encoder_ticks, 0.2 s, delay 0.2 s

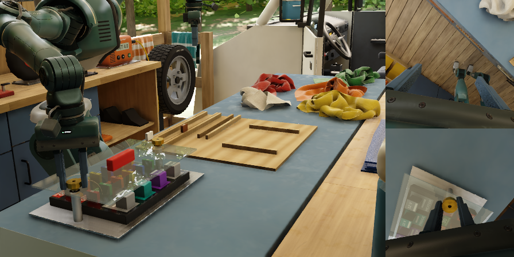R joints 54 101 -79 55 -70 74 30, 202 -765 89, 0 0 -100, -98 -20 0, 28. L joints -30 125 31 109 118 -77 34, 411 325 233, 0 0 -100, 0 -100 0, 110. Torso joints 432. Base. Camera 468 -1590 435, -4 96 -29, 100 3 -3
2664,3193,1149,2672,1250,2891,2395,28,1708,3473,2396,3292,3385,1176,2438,110,432,0,0,2048

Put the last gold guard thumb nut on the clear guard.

2612,3195,1181,2671,1269,2883,2934,22,1709,3473,2396,3292,3385,1176,2438,110,432,0,0,2048
